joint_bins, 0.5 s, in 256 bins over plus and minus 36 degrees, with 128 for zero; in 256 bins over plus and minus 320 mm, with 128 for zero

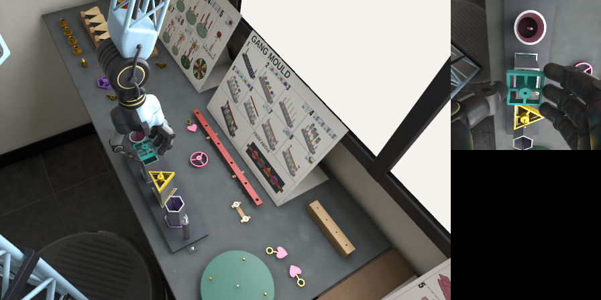R joints 44 67 1 137 2 -26 1, 308 -229 153, 2 -2 -100, 69 -72 3, 44, tips 0 -35 175, 30 30 177, 0 32 178, -30 30 177. Torso joints 875. Camera -172 -514 905, 57 9 -82, 23 -97 6

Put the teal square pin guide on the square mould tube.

128 136 128 122 127 126 128 49 128 128 128 128 128 128 128 128 128 128 128 128 128
